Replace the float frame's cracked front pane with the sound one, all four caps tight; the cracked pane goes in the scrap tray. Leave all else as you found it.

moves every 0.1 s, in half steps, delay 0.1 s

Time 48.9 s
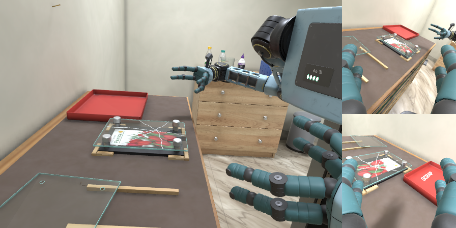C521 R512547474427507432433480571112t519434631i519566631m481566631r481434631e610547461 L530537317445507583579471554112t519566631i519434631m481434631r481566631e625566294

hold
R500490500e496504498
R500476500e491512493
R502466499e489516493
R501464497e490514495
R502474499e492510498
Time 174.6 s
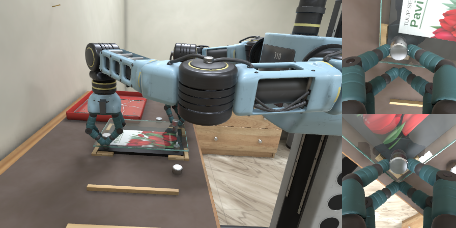C521 R507575439500600500433500574017t518483631i519516630m481506627r481494627e523532513 L454575396500600500600500503017t519516630i519483631m481494627r481506627e510523344

L496502500498548501500
R502502496502514499500
L502502499
hold
R502500499500500500500 L502500499500500500500t500489497
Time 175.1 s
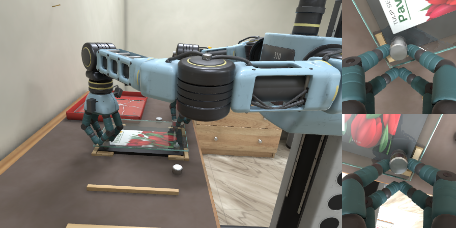C521 R508575437500600500468500595017t518483631i519517631m481506627r481494627e522533511 L452575396499600500593501463017t519516630i519483631m481494627r481506627e510523345

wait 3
R502498499 L502498499
hold
hold
Lr500493496
R502500499t500511496m500494497r500506497 Li500520491m500506497r500494497
Rt500505498i500491497m500498499r500502499 L502502499t500495498i500510496m500502498r500498498
R502504499t500499500i500501500m500501500r500499500 L503504498500500500500t500501500i500499500m500498500r500501500
Rt500498500i500502500m500504500r500496500 Lt500502500i500498500m500496500r500504500
Rt500496500i500504500m500505500r500495500 Lt500504500i500496500m500495501r500505501
Rt500493500i500507500m500512502r500488502 Lt500508500i500493500m500489502r500512502
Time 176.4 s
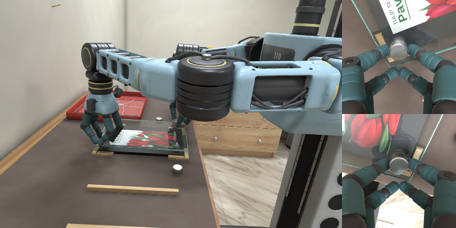C521 R508576437500600500468500595021t518481631i519519631m481508627r481492627e522533511 L452576396500600500593500463021t519518631i519481631m481491627r481508627e510523345

Rt500492500i500508500m500513503r500487503 Lt500509500i500492500m500487503r500513503
Rt500492500i500508500m500512503r500488503 Lt500509500i500492500m500488503r500512503
Rt501494500i500507500m500508502r500492502 Lt499506500i500494500m500492502r500508502
Rt501496501i500505501 Li500495500
Rt500501500i500497500m500498500r500502500 Li500498500
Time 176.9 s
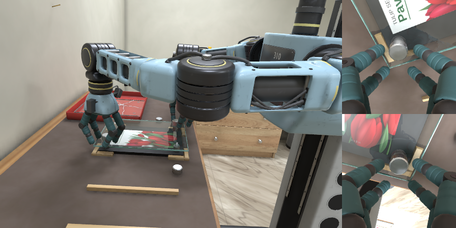C521 R508576437500600500468500595038t519472630i519527630m481522630r481478630e522533511 L452576396500600500593500463039t519528631i519472631m481477630r481522630e510523345

R499498503500472500500t500508499i500487498m500489498r500511498 L506498499500470500500t500495500i500509499m500507499r500493499
R493494509500426500500t500513497i500479494m500482494r500518494 L512494497500424500500t500489498i500518496m500515496r500486496
R489492513500386500500t500513497i500480494m500483494r500517494 L520492498500386500500t500486497i500522494m500519494r500481494
R486492515500368500500t500497501i500506501m500510502r500490502 L523492500500368500500t500501501i500498501m500494502r500506502
R485494509500362500500t500494503i500510503 L524496504500364500500i500492502m500488503r500512503
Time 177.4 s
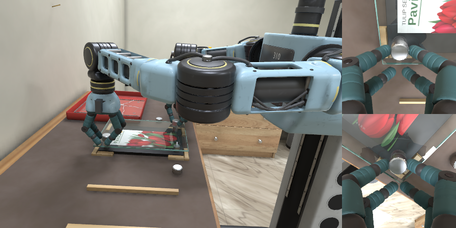C521 R507575439500600500429500570019t519481629i519517629m481508626r481492626e523533512 L454575396500600500600500510021t518519629i519483629m481490627r481510627e510523344

R483496506500362500500t500493503i500511503r500484505 L523496507500362500500t501506502i500491502
R480500502500360500500t500497501i500506501m500508502e495486496 L519500512500362500500t500502500i500495501
R478500499500362500500t500500499i500501500 L515500517500360500500i500499501
R480500493500362500500t500501499 L510500520500362500500i500501500
R482498490501362502500i500498500 L508498521500362500500i500501500
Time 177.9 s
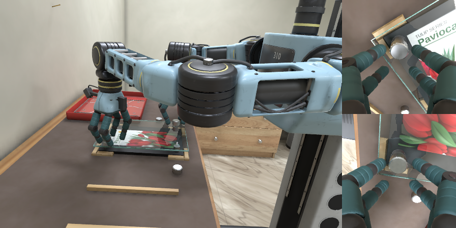C521 R502575440501600500404500471035t519475631i519526631m481524631r481476631e523530513 L458575399500600500540500592034t518525631i519475631m481476631r481524631e510524343

R486498485501360502500 L503498521501362502500
R490498483500362500500 L498498520501362502500
R493500481500362500500e486490480 L492500519500362500500
R497500479500362500500e486490480 L490500518500362500500
R501500478500362500500e487490482 L485500514500362500500
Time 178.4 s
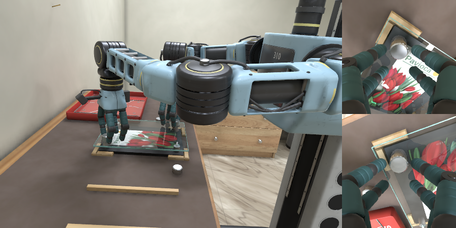C521 R499575437500600500479500402033t519475631i519524631m481524631r481476631e520529510 L457575403500600500439500579033t518525631i519475631m481476631r481524631e510525347

R505498478500362500500 L483498510501362502500
R510498478498362501500 L481498504501362502500
R514498480498362501500 L481498500500362500500
R519500484500362500500 L482498497500362500500
R522500489500362500500 L481498492500362500500
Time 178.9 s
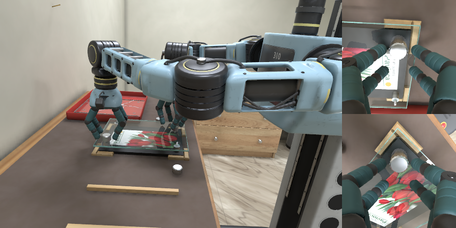C521 R500575432500600500576500435033t519475631i519524631m481524631r481476631e518528506 L453575405500600500401500485033t518525631i519475631m481476631r481524631e509525353

R524500493500362500500e498490501 L486500488500362500500
R524498497500362500500 L488500484500362500500
R523498503500362500500 L490500480500362500500
R522498505500362500500t500501500i500498500m500499500r500502500 L494498478500362500500i500502500m500501500
R521500511500362500500t500505500i500494500m500495500r500505500 L498498478500362500500t500496500i500505500m500504500r500496500e502516492
